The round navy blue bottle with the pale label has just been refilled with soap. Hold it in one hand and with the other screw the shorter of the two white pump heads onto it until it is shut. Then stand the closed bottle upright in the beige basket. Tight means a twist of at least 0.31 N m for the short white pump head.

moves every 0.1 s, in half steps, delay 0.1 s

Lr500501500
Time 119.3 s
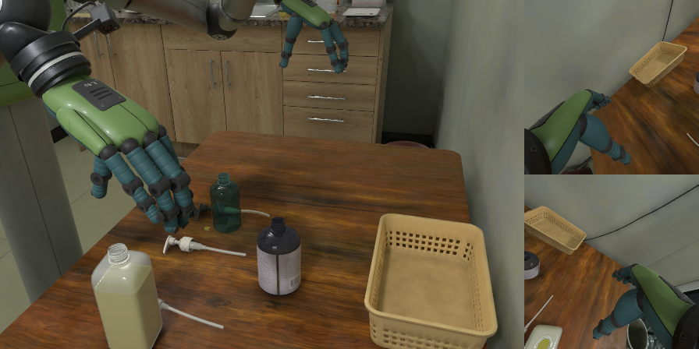C528 R465562356500600499590499456096t515488623i521606624m504606625r487607622l472604602e372561357 L522559480499600500410499543096t515512623i521394624m504394625r487393622l472396602e471550561

R503504508504502495500t500505501i500495501m500495500r500495500l500497502 L488506493501506497500t500494501i500506501m500506500r500506500l500504502
R510512518509506489500 L473516482503516493500t500489501i500511501m500512500r500512500l500509504
R516522530518512483500t500504501m500495500r500496500l500497502 L452528467505528487500t500489501i500512501m500512500r500512500
R523532545527516475500t500505501i500497500m500499500 L433542454508538483500t500488500i500512500m500512500r500512500
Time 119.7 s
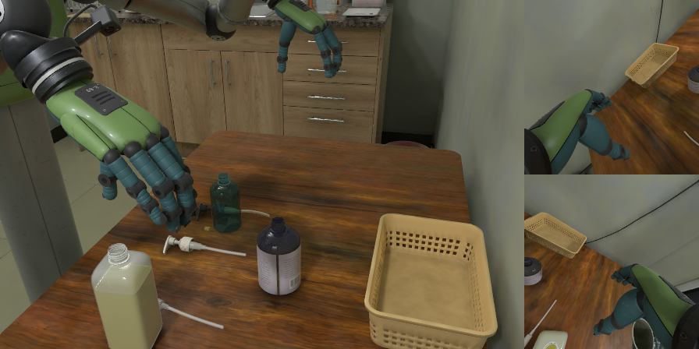C528 R466563359506600504588497453094t515493624i521601625m504602625r488602622l472602604e371563358 L518562478503600501414502551085t515504624i521404626m504403625r487402622l472402605e470550562

R525536555529518468500t500501500i500499500m500499500r500499500 L422546449507544481500t500488500i500511500m500512500r500512500l501505503
R526538553529520468500i500501500 L419546448507546481500t500488500i500511500m500512500r500512500l501510503
R527540554529520468500t500498500 L418548447508548480500t500493500i500506500m500507500r500507500l501510503
R527540554529520468500 L421548447508546480500t500492500i500503500m500501500r500505500l500510501
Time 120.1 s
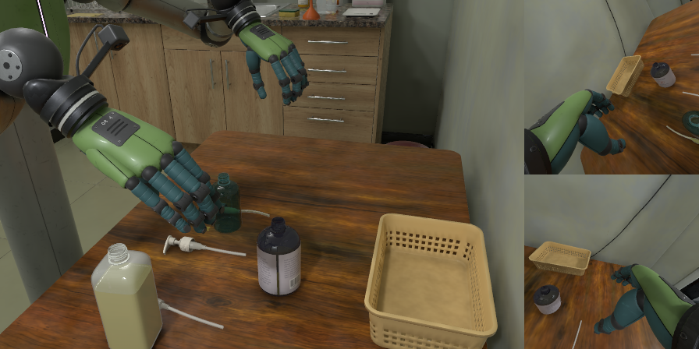C528 R474572373533591525578488438092t515494624i521601625m504601625r488601622l472601604e367579371 L500573465521598504440510579055t515489624i521418626m504418625r488418622l473413609e466556563

R526540557531520467500 L419550448507546481500t500499500i500502500m500502500l500503500
R525540555529520468500 L422548449507546481500t500497500i500504500m500504500r500503500l500504500
R526542557530520470500 L421548447508548480500t500494499i500505499m500503499
R528542556530520470500e475540574 L421548447508548480500t501481497i500510499m500505499
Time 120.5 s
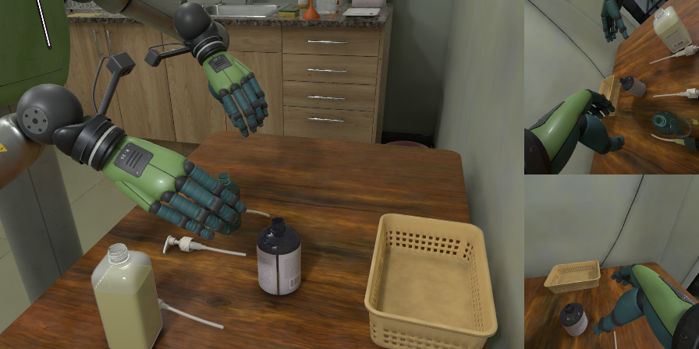C528 R480579384556575536566487426093t515493625i521601625m504601625r488601622l472601604e363589384 L485583455535594500469511594049t515485624i521421626m504421625r488421622l473418609e464561561

R527544554528520469500e470528556 L423546450507544481500t500498500i500502500m500501500
R526552553529520468500e470526559 L420548450507546481500t500505501i500498501
R522560548529518468500e474524566 L423548453508546480500
R519574543529518468500e476524579 L424552452508546480500
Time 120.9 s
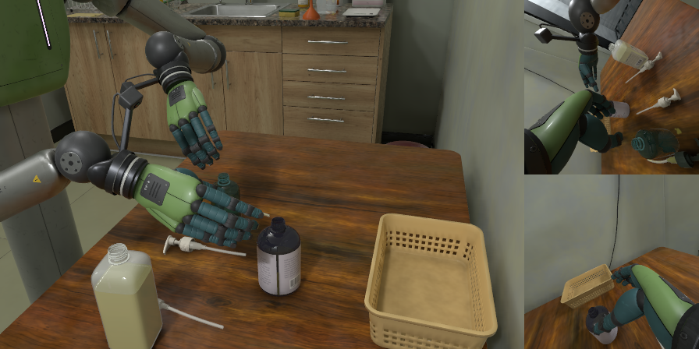C528 R487589396576550541551491415092t515493625i521601625m504601625r488601622l472601604e357597399 L468593443547588491506507600042t515481624i521424626m504423625r488422622l473420609e462569554

R513584530527518472500e482520594 L435560457506540484500
R505594518523514477500e489514599 L448576465504530488500
R500582507517510482500e497506574 L468576481503518493500
R497562502511508488500e502502549 L486562493501508497500
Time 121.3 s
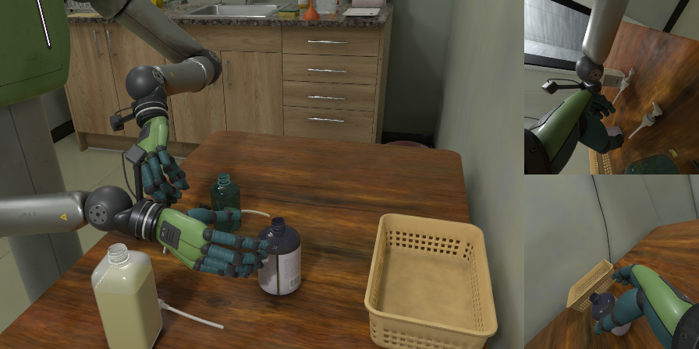C528 R490608401589525538540499408092t515493625i521601625m504601625r488601622l472601604e354601421 L455609434554582481533500594045t515483624i521423626m504422625r488422622l473420609e457577547

R498536501506506494500e503500527 L497536499
Re502500511 L501514502
R500502500502500499500
hold
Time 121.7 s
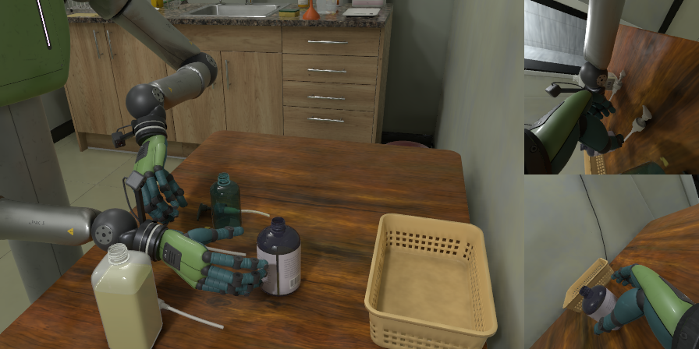C528 R489613401591521537537500407092t515493625i521601625m504601625r488601622l472601604e354601424 L454614434554582480534500594045t515483624i521423626m504422625r488422622l473420609e456578548

hold
R507500500 L502506499
R516504502500496500500 L506518498
R526508507500492500500 L509534499
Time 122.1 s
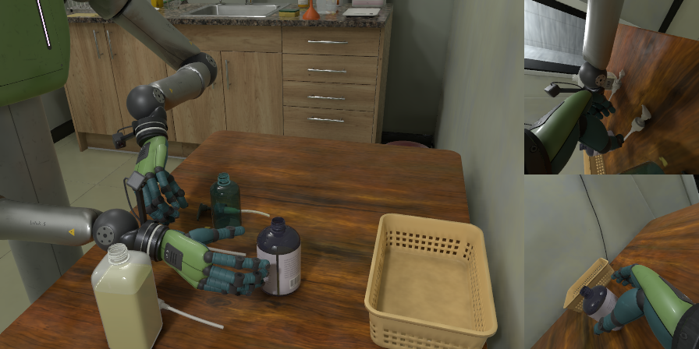C528 R491613402590521538539500408092t515493625i521601625m504601625r488601622l472601604e355601423 L455616434554582480534500594045t515483624i521423626m504422625r488422622l473420609e455578548

R536510510498490501500 L511548498
R537510511498490501500e533492459 L512552499
R531508510500490500500 L509548499
R528506510500490500500 L504540499
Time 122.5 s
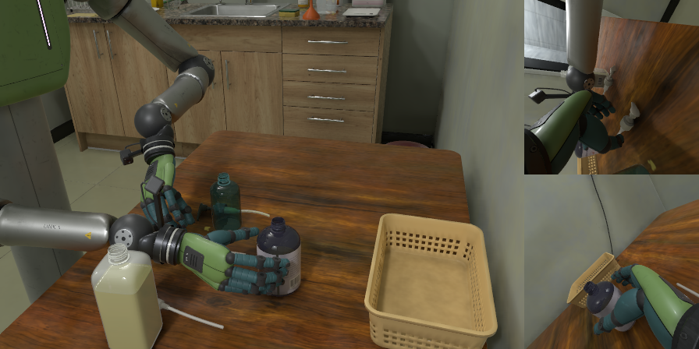C528 R498615404587521544545500411092t515493625i521601625m504601625r488601622l472601604e360600418 L457625434554582480534500594045t515483624i521423626m504422625r488422622l473420609e454579549

R525504512500490500500 L503532501
R520504508500492500500 L500522500
R513504505500494500500 L499516498
R507502503 L500510500
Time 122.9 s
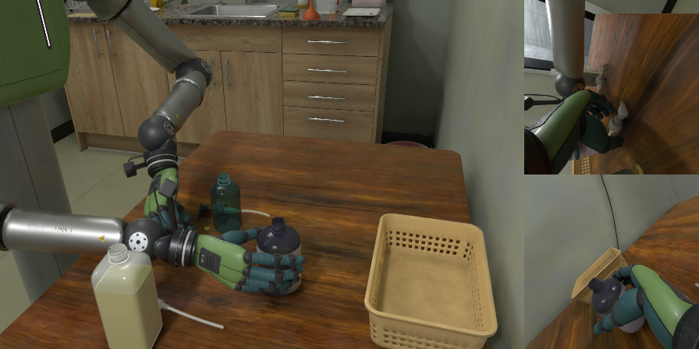C528 R503616406584521550551500414092t515493625i521601625m504601625r488601622l472601604e366597411 L458632434554582480534500594045t515483624i521423626m504422625r488422622l473420609e451581549

hold
hold
Rt500499500i500499500 Lt500499500i500502499l500499500
Rt500505500i500494500m500494500r500494500l500495502 Lt500494500i500508499m500506500r500506500l500505500
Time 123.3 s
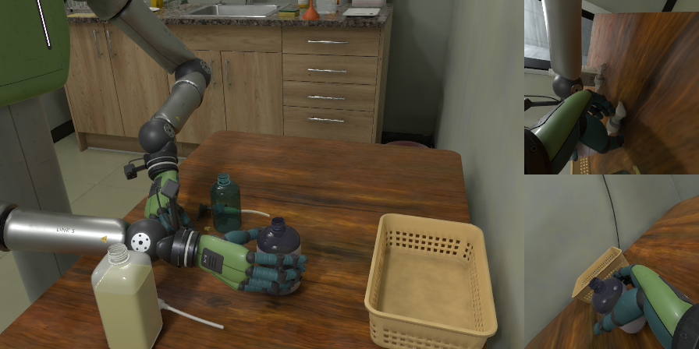C528 R503616406584521550551500414092t515493625i521601625m504601625r488601622l472601604e367597411 L458633434554582480534500594045t515483624i521423626m504422625r488422622l473420609e451581549

Rt500511500i500488500m500488500r500488500l501491504 Lt500488500i500513500m500511500r500512500l500510500
Rt500510500i500488500m500488500r500488500 Lt500488500i500511500m500512500r500512500l500510500
Ri500489500m500488500r500488500l500493503 Lt500490500i500505500m500511500r500510500l500510500
Rt500504499i500488500m500488500r500488500l500490501 Lt500502500i500501500m500505500l500505500
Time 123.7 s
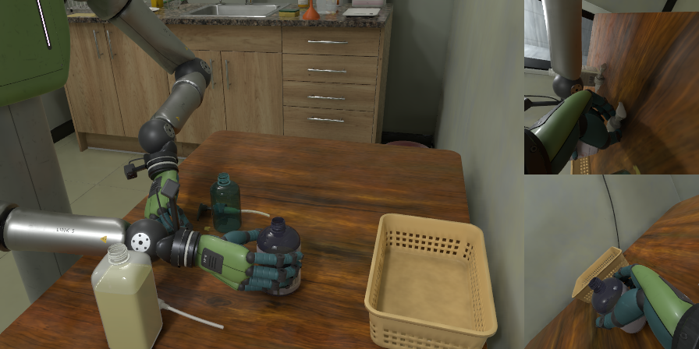C528 R503616406584521550551500414070t515504625i521588625m504589625r488589622l473592608e367597411 L458633434554582480534500594024t515473625i521434626m504434625r488434622l473429610e451581549

Rt500502500i500495500m500493500r500501500 Lt500493498i500505499m500501499r500505500l500506500
Rt500514501i500497500m500501500r500500499 Lt501479493i500511497m500503498l500505500
Rt501530498i500493499m500500499r500498500 Lt503468488i499516495m500506497
Rt502538495i500486498m500495498r500495500 Lt504468487i499518494m500508497
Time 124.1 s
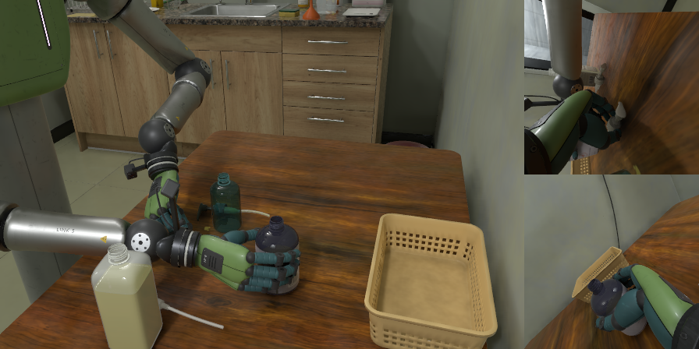C528 R503616406584521550551500414065t515504625i521583626m504585626r487586621l472583609e367597411 L458633434554582480534500594022t515472624i522435626m504434625r488440622l472437610e451581549

Rt501533495i499484498m500492498l500499501 Lt504469488i499520493m501510497r500501500l500502500
Rt501533494i499479497m500487498l500494501 L501492502t504470488m501510496
Rl500495501 L501478504t504472489r500501500
Rt500533494r501494500l501497500 L502460506498496504500t503474490i498519493m500509496
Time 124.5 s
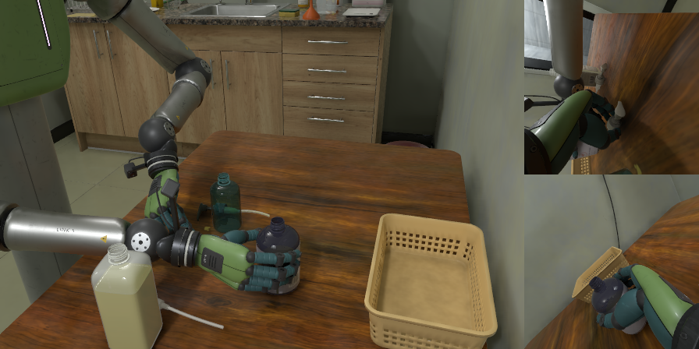C528 R503616407584521550551500414061t517508625i521583625m504585625r487586622l472582609e367597411 L458631434554582480534500594021t515470624i522434626m504434625r488441622l472439610e451581549

R500502500t499534494 L504442507492488510500t503476491i498517494
L504432507485478517500t503477492m500508497
R500504500 L503438505479470526500t503478493i499516495
L505440504474466530500m500507498
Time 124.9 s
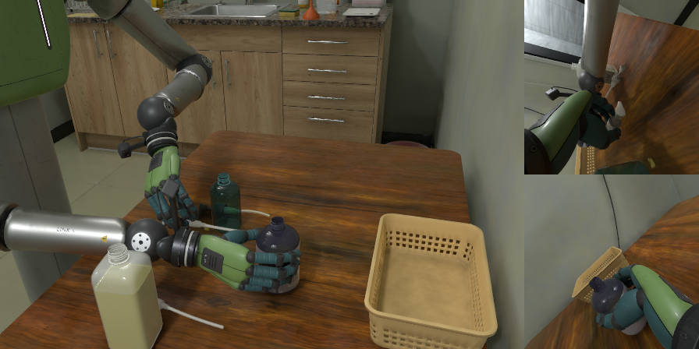C528 R503616407584521550551499414061t517507625i521583625m504584625r488585622l473582609e367597411 L458619436548585479522511597021t515471624i521435626m504435625r488441622l472439610e452579552

R500506500t498534494l500497500 L505444504474466530500t502478493
R500508500 L504446502476466528500t502478493i499515495
L504446502476464528500
R499510498 L504446502476464528500t502479493e461522502
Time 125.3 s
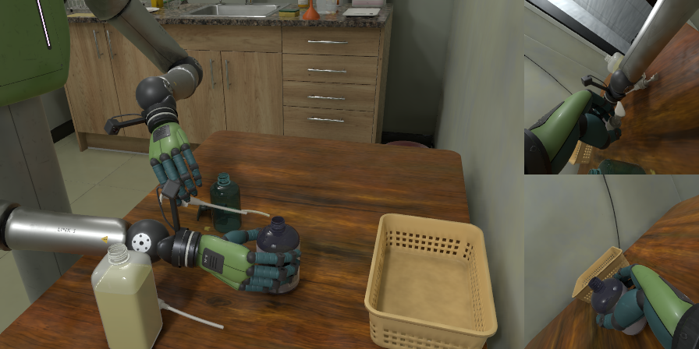C528 R503616407584521550551499414061t517507625i521582625m504583625r488585622l473581609e367597412 L458606436534590473491531594021t515471624i521435626m503435625r488441622l472439610e445582556

Rt497535494i500482498m501491499l501497500 L507448503476464528500t502480494m501506498
L510448501474464530500
L512450497475466527500t502479493
R499508498 L516450494476464528500
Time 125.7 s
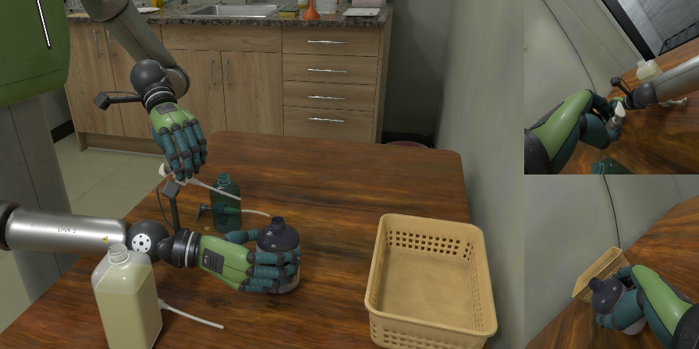C528 R503617407584521550551499414061t517507625i522582625m505583625r488585622l473582609e367597412 L459595436522590463458543580021t515471624i521435626m504435625r488441622l472439610e436587555

L522452493474464530500
Rt496535494l500496501 L527454487474466530500
L532456483476464528500
L539456479476464528500
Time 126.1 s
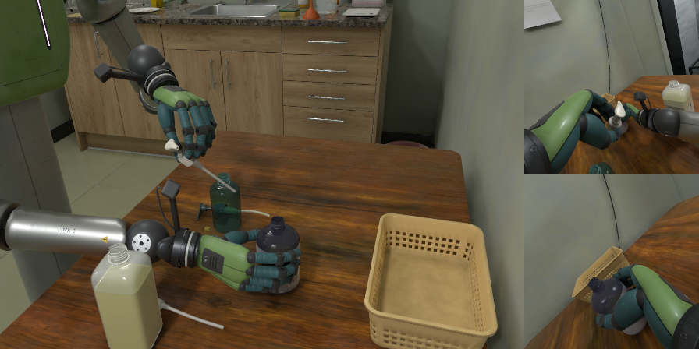C528 R503617407584521550551499414061t517507625i522582625m505583625r488585622l473582609e367597412 L464584433513586451429543556021t515471624i521435626m504435625r488441622l472439610e426594546

Rl500498500 L547460473476466528500
L560462464474464530500e500516406
L569466456476464528500e536500418
L574470453476466528500e568486433
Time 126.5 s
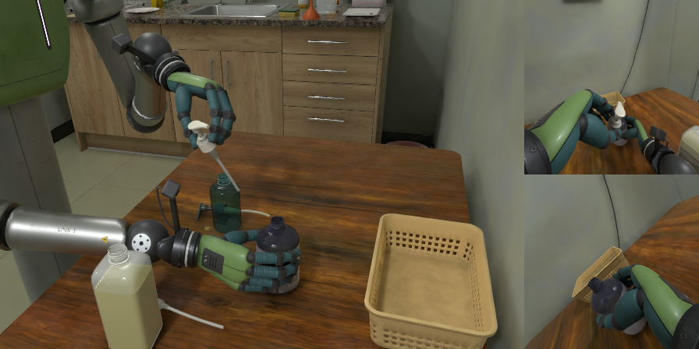C528 R503617407584521550551499414061t517507625i522582625m505583625r488585622l473582609e367597412 L475575426510578438409532526021t515471624i521435626m504435625r488441622l472439610e422600527

L581470448476466528500e580476439
L581470448476466528500e581468441
L581470445476464528500e580462444
L570474453478468525500e567462453
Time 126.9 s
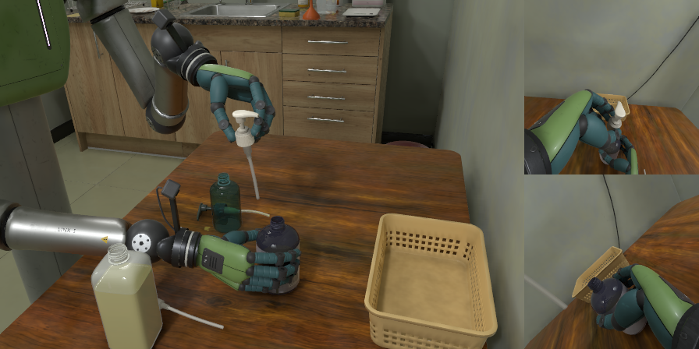C528 R503617407584521550551499414061t516507625i522582625m505583625r488585622l473582609e367597412 L493568414511568427401513496021t515471624i521435626m504435625r488441622l472439610e438595513

L550482466483478518500e546470469
L529490483490488509500e528482484
L513496494e511492495
L502498499500498500500e502498499
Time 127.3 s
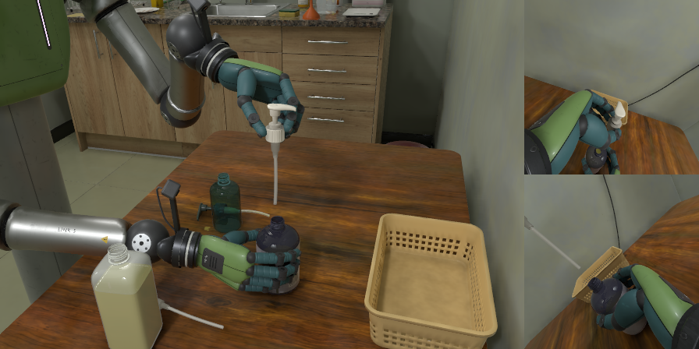C528 R503617407584521550551499414061t516507625i522582625m505583625r488585622l473582609e367597412 L503564408515561422402500481021t515471624i521435626m504435625r488441622l472439610e450588505

hold
Lt501478493m500507497r500498500l500497500
Rt495535494r500495499l500497501 Lr501493499l500489501
Lr501492500l500487501
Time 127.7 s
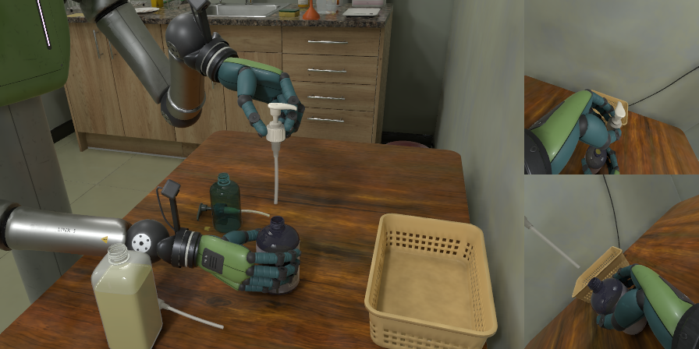C528 R503617407584521550551499414061t516507625i522582625m505583625r488585622l473582609e367597412 L502564408515562423402500481021t515471624i521435626m504435625r488440622l472438610e450588505

Lr501490501l501487500
Rt496535494l500498500 Lt502478493r500489501l502489499
Lr499490501l501491499
Lr499490500
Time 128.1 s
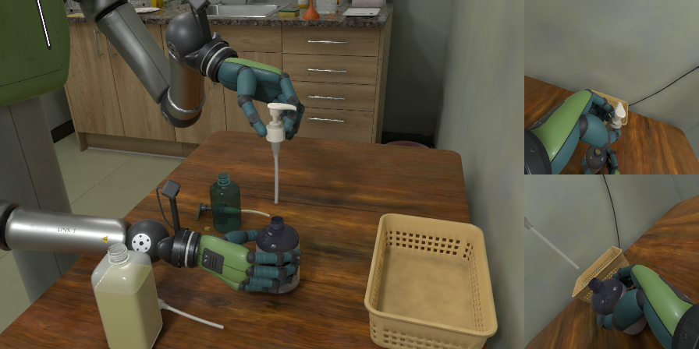C528 R503617407584521550551499414061t516506624i522582625m505583625r488585621l473582609e367597412 L502564408515562423402500481021t515471624i521435626m504435625r488427622l474421610e450588505

Lr499490499l500496500
hold
hold
L501506502e504498509
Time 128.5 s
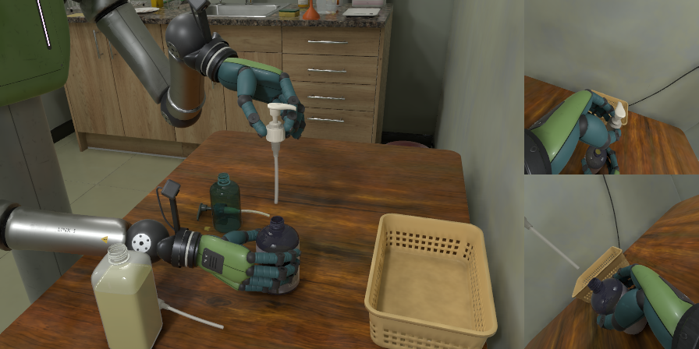C528 R503617407584521550551499414061t516506624i522582625m505583625r488585621l473583609e367597412 L502564408515562423402500481021t515471624i521435626m504435625r487415621l474415610e450588505

L501514502499500498500e506498520
L501522504e500504522
L499528503
L499530503499500498500
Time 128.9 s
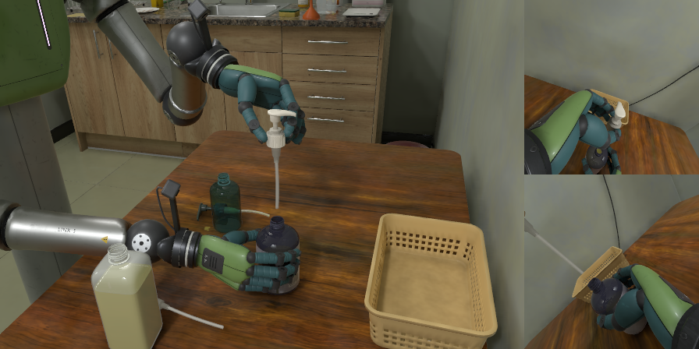C528 R503617407584520550551499414061t515506624i522582625m505583625r488585621l473583609e367597412 L502568408516561422402501481021t515471624i521435626m504435625r487415621l474415610e449589508

L501534502
L500540500
Rt497535494l499497500 L499550498
L500560500e481512522
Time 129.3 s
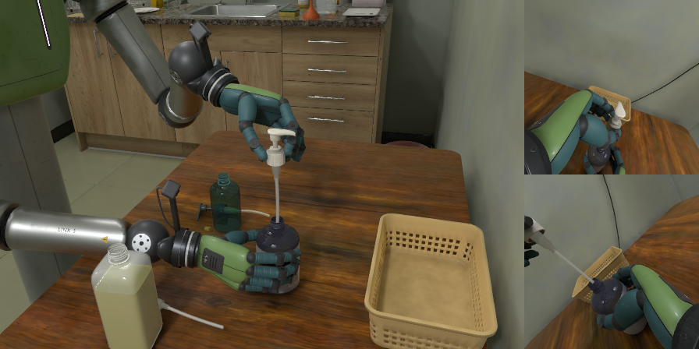C528 R503617407584520550551499414061t515506624i522582625m505583625r488585621l473583609e367597412 L502576409516561422402501481021t515471624i521435626m504435625r487415621l474415610e447591511

L500570500e481512522
L499568498
R499508498501500502500t498535494l500496501 L499558498
L500548500
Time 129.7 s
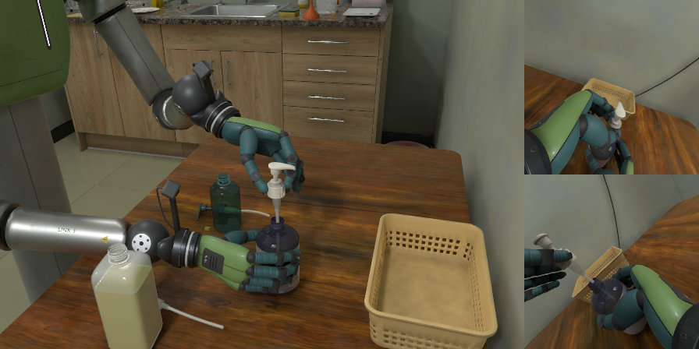C528 R503617407584520550551499414061t516506624i522582625m505583625r488585621l473582609e367597412 L502590408516561422402502480021t515471624i521435626m504435625r487415621l474415610e442593515

Rt502537493i499480497m499488498 L500540500
Rl499498500 L502528499
L502518499
L500510500
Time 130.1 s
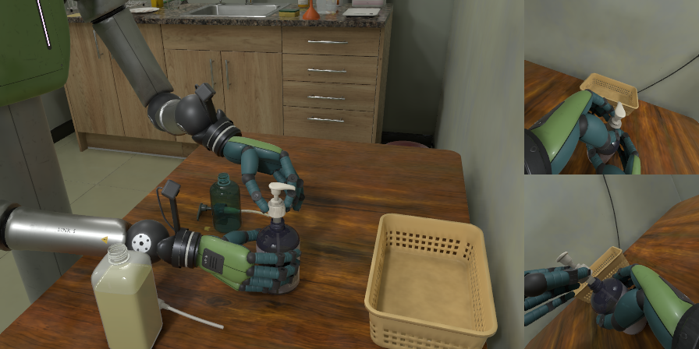C528 R503617407584521550551499414061t517507624i522582625m504583625r488585621l473582609e367597412 L502598408517561422402502480021t515471624i521435626m504435625r487415621l474415610e438595517

Rt501538493i499479497m500487498l500497500
hold
hold
Rm500487498l499496501 L502502499503502501500
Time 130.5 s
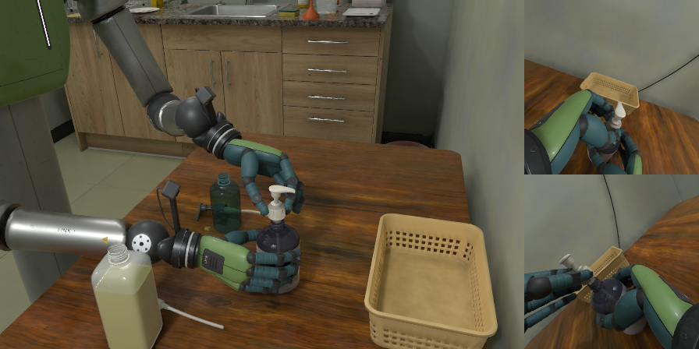C528 R503617407584521550551499414061t517507624i522582625m504583625r488585621l473582609e367597412 L502598408517561422402502480021t515471624i521435626m504435625r487415621l474415610e438595517

L502504499
L500508500
Rl500498500 L500510500
L502512499
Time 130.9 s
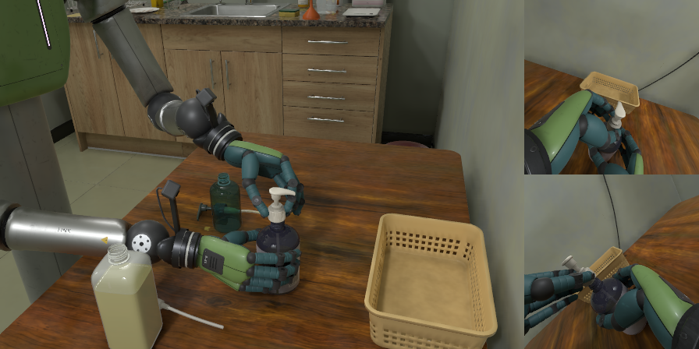C528 R503617407584521550551499414061t517507624i522582625m504583625r488585621l473582609e367597412 L502600408516561423402502481021t515471624i521435626m504435625r487415621l474415610e438595517

L500512500
L500512500e502500503
L500510500
L502506499
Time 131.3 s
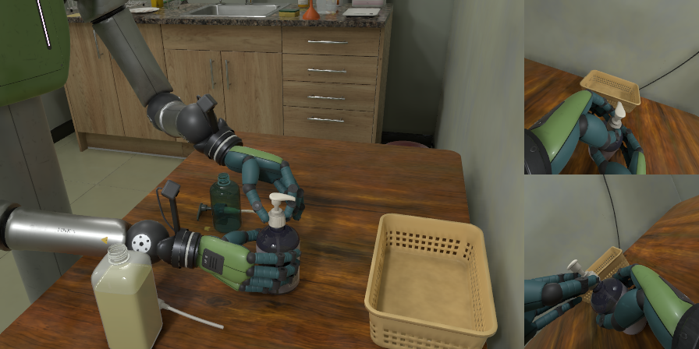C528 R503617407584521550551499414061t517507624i522582625m505583625r488585621l473582609e367597412 L502602408516562423402502481021t515471624i521435626m504435625r487415621l474415610e438595517

L500504500500502500500
L502502499500514500500
L504502499502530499500
L506502498502548499500
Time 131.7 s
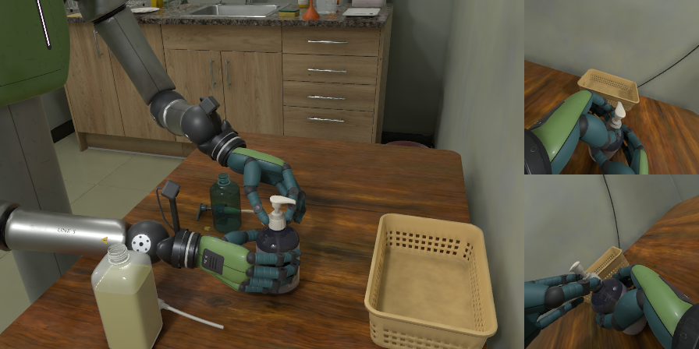C528 R503617407584521550551499414061t517507624i522582625m505583625r488585621l473582609e367597412 L502603408510562422401502488021t515471624i521435626m504435625r487415621l474415610e440594519

L506504498503562501500
L506504498501560502500e614410558
L506504498501552502500e606400539
L503506498501548502500e594398521
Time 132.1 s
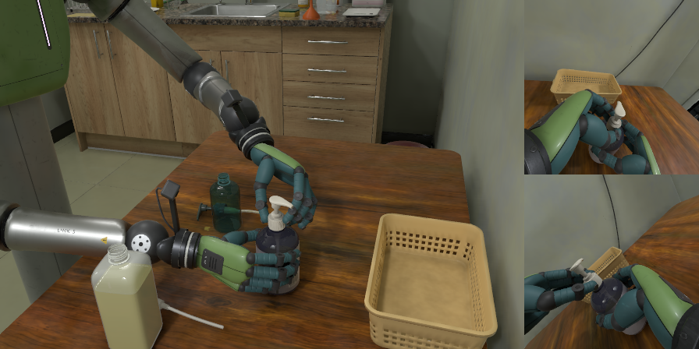C528 R503617406584521550551499414061t518507624i522582625m505583625r488585621l473582609e367597412 L503603408478562425405503530021t515471624i521435626m504435625r487415621l474415610e460581531

L504506499501540502500e573412504
L504506499502532503500e553430493
L504506499504530502500e530458484
L505506497503530501500e510492476
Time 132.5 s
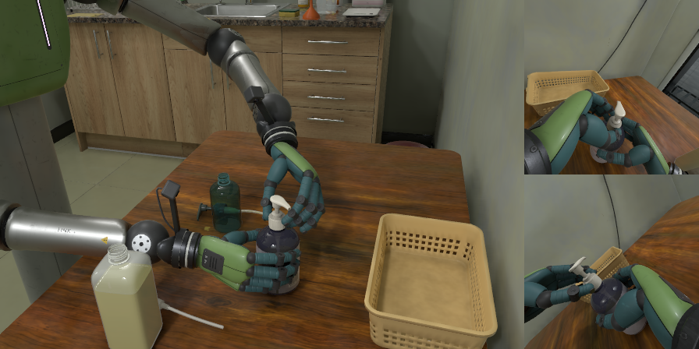C528 R503617407584521550551499414061t517507624i522582625m505583625r488585621l473582609e367597412 L503602408458562434417502556021t516471624i521435626m504435625r487415621l474415610e476562533

L506506494503540501500e491526458
L504506492503550501500e485534435
L502508492501558502500
L502508492503562501500
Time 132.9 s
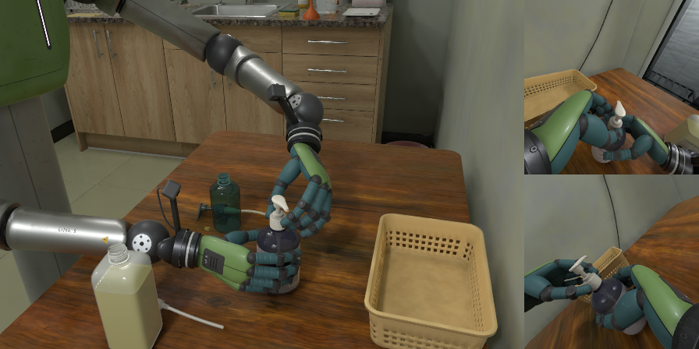C528 R504617407584521550551499414061t518507624i522582626m505583625r488585621l473582609e367597412 L504602408436563456444502583021t517472625i521435625m504437624r487415621l474415610e476564519

L501508490503560501500
L499508491503552501500
L498506494503538501500
L496506498501520502500
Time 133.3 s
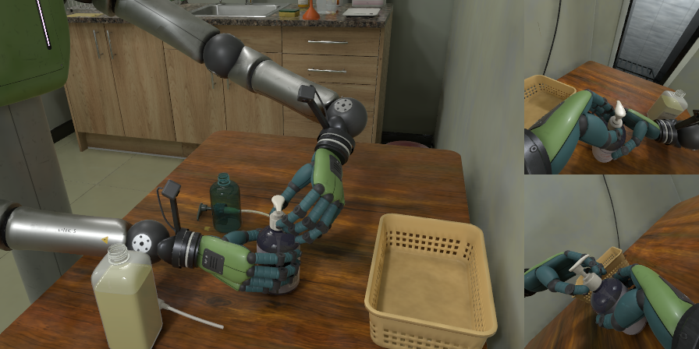C528 R504617407584521550551499414061t518507624i522582626m505583626r488585621l473582609e367597412 L504602407425563480475502597021t518472625i521435625m504437624r487415621l474415610e478559501

L496506501501508502500
hold
hold
L494506499503500501500t499484495i499510497m500504498r500499500l499498500
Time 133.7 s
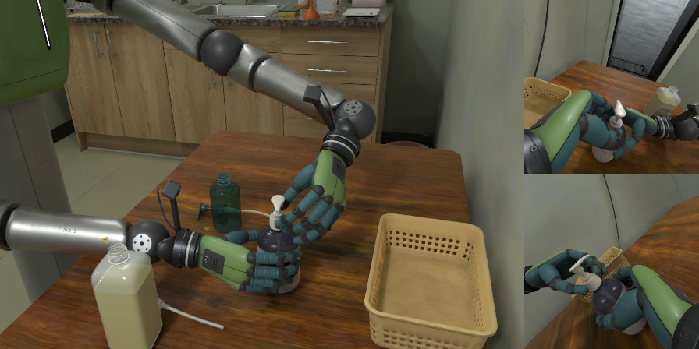C528 R504617407584521550551499414061t518507624i522582626m505583626r488585621l473582609e367597412 L504602407424563483480502598021t517472625i521435625m504437624r487415621l474415610e478555494

L494506499502498499500t500495499i500503499m500501500r500499500l500499500
L494506499502498499500t500501500i500499500m500499500
L496506501503496501500t500501500i500499500m500499500r500499500l501500500
L493504500506486494500t499501500i500498500m500498500r500498500l500499500
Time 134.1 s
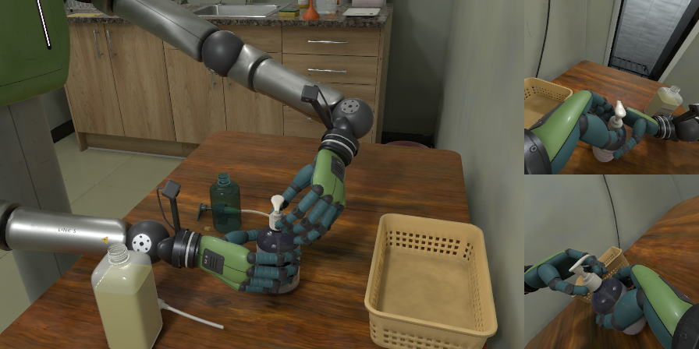C528 R504617407584521550551499414061t518507624i522582626m505583625r488585621l473582609e367597412 L504602407425564483479502598024t518474625i521434626m504435625r487414621l473414610e478556495

L489502502507472486500t499502500i500498500m500497500r500497500l500497500
L488498503509458477500t499506500i500493500m500493500r500494500l500494498e507514611
L489496502511450473500t499512500i500489500m500488501r500489500l499490496e512492608
L488494501512450475500t498511500i500489500m500488501l499493497
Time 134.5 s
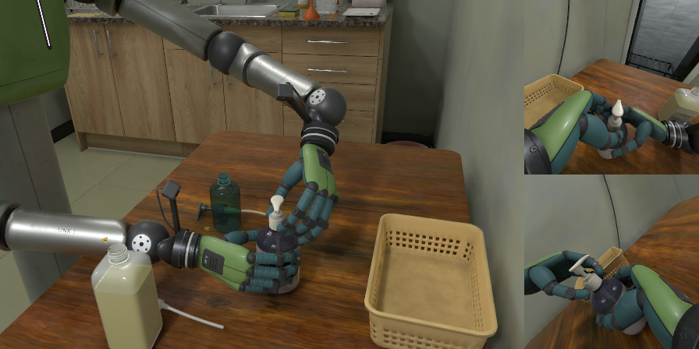C528 R503617407584521550551499414061t518507624i522582626m505583625r488585621l473582609e367597412 L503603407440575471456499590033t517478625i521429626m504430625r487409622l474411609e479560512

L487494499513454479500r500496500l499493498
L489494498513456484500r500501500
L491496497516454484500r500503500l499498499
L493496497520448484500r500504500l499501501
